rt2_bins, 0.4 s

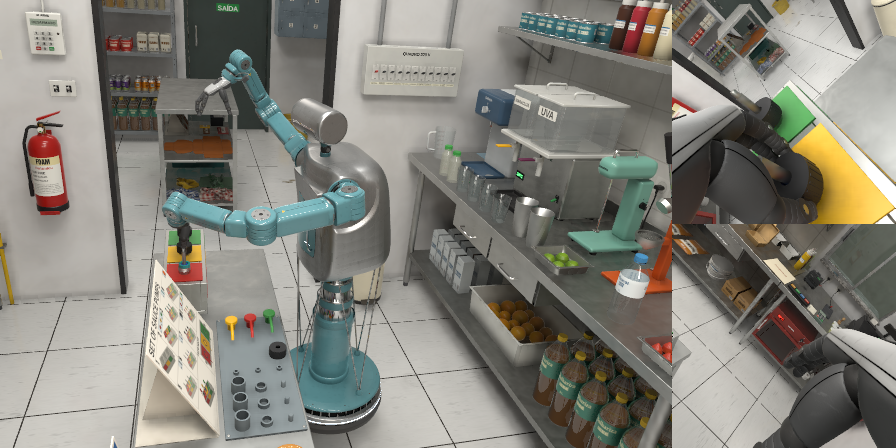R 404 -408 487, 0 0 -100, 100 0 0, 96, tips 15 -12 123, 21 106 124, 4 106 125. L 579 17 139, 0 -1 -100, 11 99 -1, 41, tips 17 -17 124, 24 -74 126, 6 -72 125. Base. Camera 730 1739 1039, -34 -84 -42, -94 34 8

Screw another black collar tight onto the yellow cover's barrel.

0 128 128 128 128 128 128 0 128 128 128 128 128 128 128 128 128 128 128 128 128 128 88 187 128 128 128 128 128 128 128 128 128 128 128 128
